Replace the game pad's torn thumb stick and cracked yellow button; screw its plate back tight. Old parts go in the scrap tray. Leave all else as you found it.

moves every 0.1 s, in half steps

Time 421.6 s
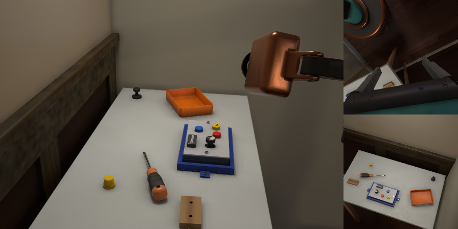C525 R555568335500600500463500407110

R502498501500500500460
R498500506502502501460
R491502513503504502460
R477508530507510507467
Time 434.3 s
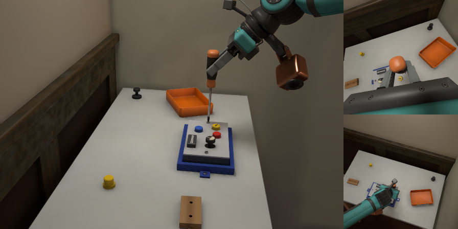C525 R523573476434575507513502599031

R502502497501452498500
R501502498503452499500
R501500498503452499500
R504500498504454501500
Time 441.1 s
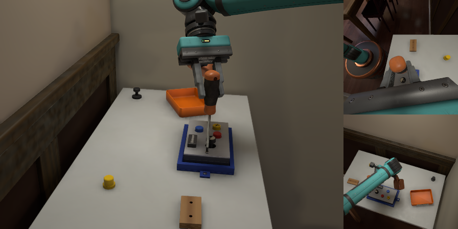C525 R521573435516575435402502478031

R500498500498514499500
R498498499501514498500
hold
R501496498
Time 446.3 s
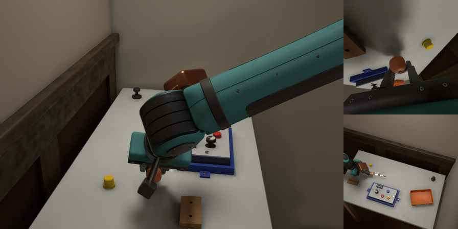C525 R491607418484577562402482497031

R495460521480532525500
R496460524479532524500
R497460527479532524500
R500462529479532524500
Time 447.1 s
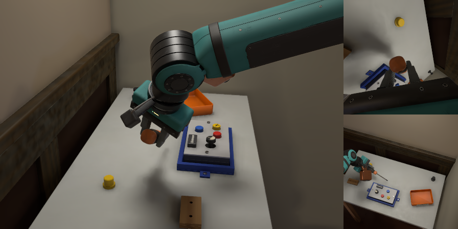C525 R490594428480586547419459541031

R509464537480530523500
R508474527487520515500
R505484513494510508500
hold
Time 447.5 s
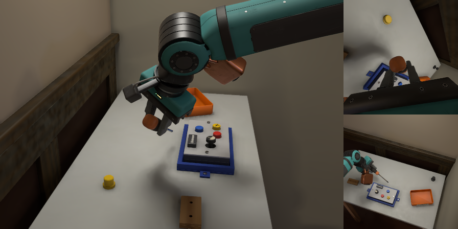C525 R491590432477588543428456553031

hold
hold
hold
R503496502
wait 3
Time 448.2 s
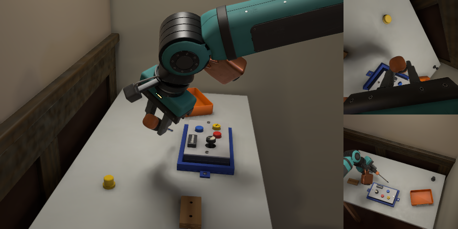C525 R491590432477588543428455553031

R506484516492512509500
R510472531483522518500
R516460544478532526500
R519460547478532526500
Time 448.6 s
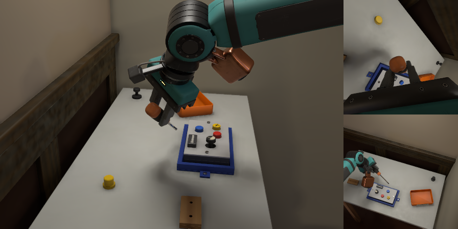C525 R493586437473589538441454566031

R522462546479532524500
R525462548479532524500
R529464551479532524500
R530464552480532525500
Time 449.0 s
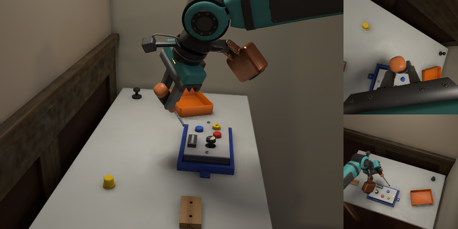C525 R497580446467589532462457582031

R533466551480532525500
R534466550480532525500
R537470552478532526500
R540470551478532526500
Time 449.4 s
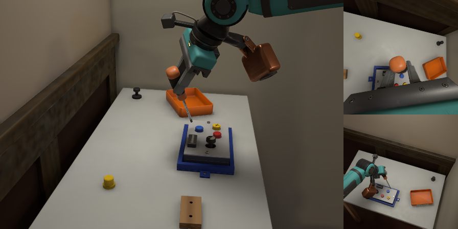C525 R503575455459587528486464592031

R542472552478532526500
R545474552479530524500
R547476551479532524500
R550480551479532524500
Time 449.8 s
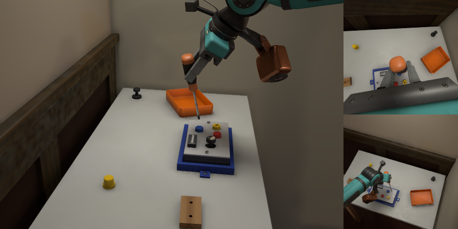C525 R510571464450583525509477597031

R551482549479532524500
R554486549479532524500
R555494547479532524500
R553498543480530525500
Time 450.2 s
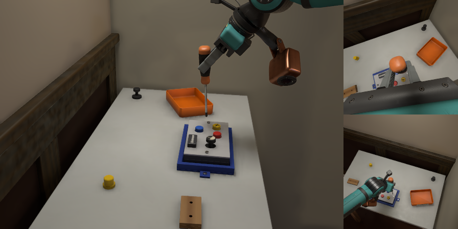C525 R520569473443578524531493595031

R543510534485522519500
R527514521491514510500
R513512509497508505500
R505506503499504502500
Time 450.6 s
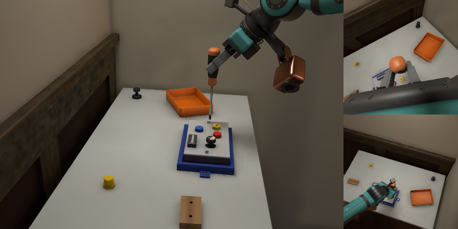C525 R524572477440576525539500592031

hold
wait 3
R502496497
R501496496
hold
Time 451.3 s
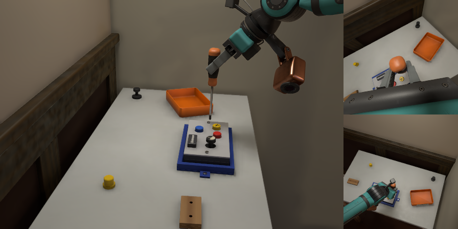C525 R524571477440576525539500592031

hold
R501498498
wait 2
R498502499
R498508499
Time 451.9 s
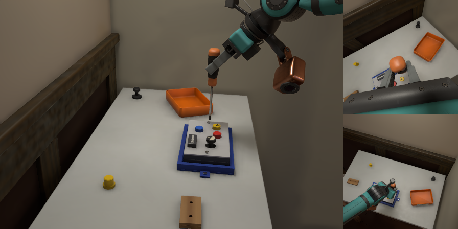C525 R524572476440576525539500592031

R498512499
R501512498
R501506498
hold
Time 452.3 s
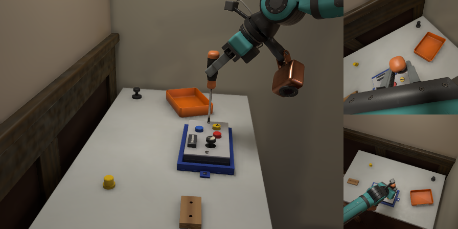C525 R524573476439575525539501592031

hold
R500506500498490499500
R500506500500480500500
R499506497498466499500
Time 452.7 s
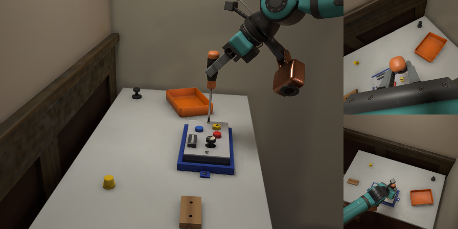C525 R523573476438575522534501594031

R499504497501458498500
R499504497501454498500
R499504497501452498500
R501504496501454498500
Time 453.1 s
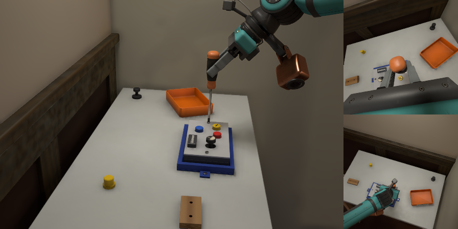C525 R523573476434575505509502600031

R501504496503452499500
R501504496502454501500
R501504496502452501500
R501504496503452499500
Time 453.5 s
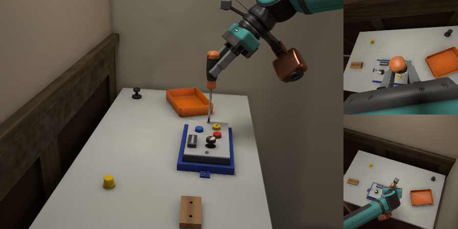C525 R523573475436575486480502598031

R501504496503452499500
R501504496503454499500
R502504497502454501500
R502504497502458501500
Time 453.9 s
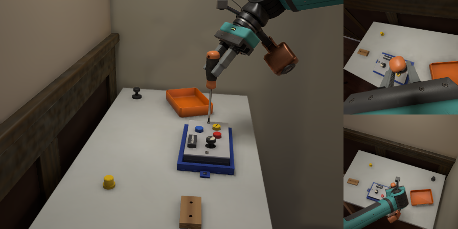C525 R523573475443575468453502588031

R502504497502466501500
R501504496503480499500
hold
hold
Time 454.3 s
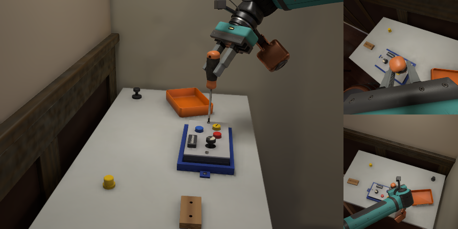C525 R524573475448575459440502580031

hold
hold
R499504497503504499500
R501502498503508499500
R501500498503512499500
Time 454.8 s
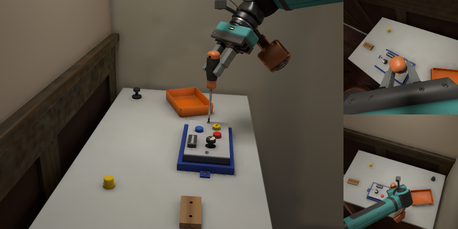C525 R524573475446575461442501582031

R501498498503514499500
hold
R502496497
R501486498
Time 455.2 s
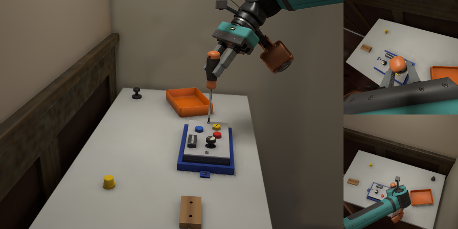C525 R524573475445575464447501585031

R499476494503500499500
R487472477512494496500
R471480457523486491500
R459494439531478487500
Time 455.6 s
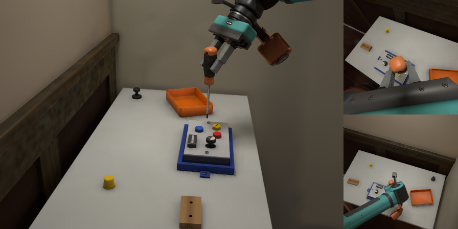C525 R520570471449580468443496582031

R455504434533476486500
R457512432535476487500
R458514430535476487500
R459518432535476487500
